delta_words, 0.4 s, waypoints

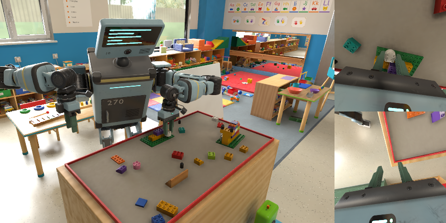R -389 431 850, 0 100 0, 70 0 -71, 42. L 16 543 1046, 0 100 0, -71 0 -71, 30. Base. Camera 598, 1 38 92, 100 -2 0

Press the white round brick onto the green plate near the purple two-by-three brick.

R up 1 tipaway 0 L left 3 down 3 tipaway 0 close 30 B500500500
